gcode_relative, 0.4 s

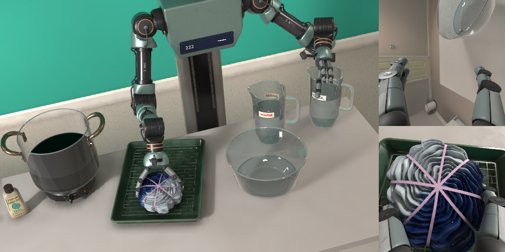R 634 -340 36, 58 -15 -80, -17 -98 6, 126, tips 0 -84 138, 12 74 145, -12 74 145. L 594 297 299, 75 -33 -57, -59 6 -81, 126, tips 0 75 145, 12 -74 147, -12 -74 147. Camera 2025 -397 1414, -78 11 -62, 23 97 -11

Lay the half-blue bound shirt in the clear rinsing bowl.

T1 G91 G1 X0.0 Y-0.1 Z0.0 A0.0 B0.0 C0.0 S111.6
T1 M100 (thumb) 0.0 12.4 4.4
T1 M100 (index) 0.0 -10.3 2.1
T1 M100 (middle) 0.0 -10.0 2.9
